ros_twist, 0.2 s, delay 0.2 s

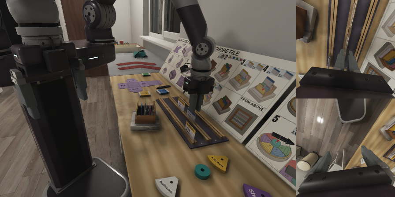R 322 -137 979, 0 0 -100, 0 100 0, 94. L 479 267 838, -1 0 -100, 59 81 0, 13. Base. Camera 665 -261 1140, -55 71 -44, 79 62 0

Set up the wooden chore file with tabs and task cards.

right_twist: {linear: {x: 0.000, y: 0.000, z: 0.000}, angular: {x: 0.00, y: 0.00, z: 0.00}}
right_gripper: {position: 0.094}
left_twist: {linear: {x: 0.000, y: -0.001, z: -0.013}, angular: {x: 0.00, y: 0.00, z: 0.00}}
left_gripper: {position: 0.013}
cmd_vel: {linear: {x: 0.000, y: 0.000}, angular: {z: 0.00}}
